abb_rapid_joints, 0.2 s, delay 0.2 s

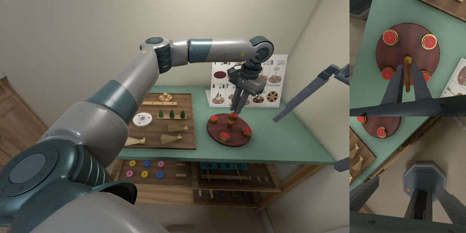R joints 100 28 -65 114 -64 98 -76, 454 -46 310, -10 25 -96, -20 -95 -22, 128. L joints 95 30 -89 86 -86 93 36, 672 158 139, 0 0 -100, 37 93 0, 19. Torso joints 646. Base. Head 40 43. Camera 120 53 556, 56 47 -68, 64 -77 0
T_ROB_R: MoveAbsJ [99.6,28.2,-64.9,114.0,-63.7,98.2,-75.8], vmax, fine, tool0;
T_ROB_R: g_MoveTo 128.0;
T_ROB_L: MoveAbsJ [95.4,29.5,-89.5,86.4,-85.7,93.4,35.6], vmax, fine, tool0;
T_ROB_L: g_MoveTo 18.6;
Set_torso [645.7];
Set_base [0.0,0.0,0.0];
Set_head [40.0,42.9];

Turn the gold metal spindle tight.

T_ROB_L: MoveAbsJ [95.8,29.6,-90.3,86.4,-85.1,92.9,94.2], vmax, fine, tool0;
